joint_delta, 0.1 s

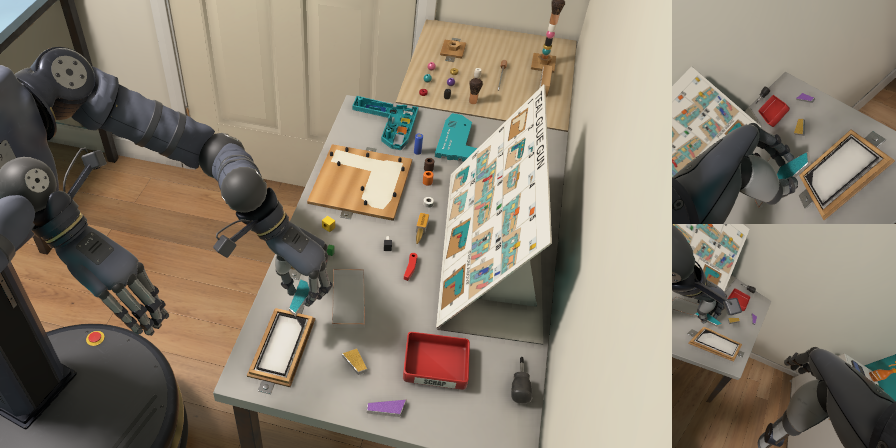R joints 100 31 -76 126 -109 103 -90, 437 -59 254, 0 0 -100, 100 0 0, 96, tips 15 -12 123, 21 106 124, 4 106 125, -13 107 122, -28 104 102. L joints 45 29 -36 106 27 -96 43, 588 178 95, 0 0 -100, -100 -7 0, 21, tips 15 -27 125, 24 -62 126, 6 -63 126, -10 -41 63, -21 -39 57. Torso joints 611. Base. Camera 1012 -492 1099, -33 61 -72, 88 47 0

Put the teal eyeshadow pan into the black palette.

R500498500500500501501500 L484436454473386456626485t500494499i500502499m500503499r500500500l500500500 B500500500
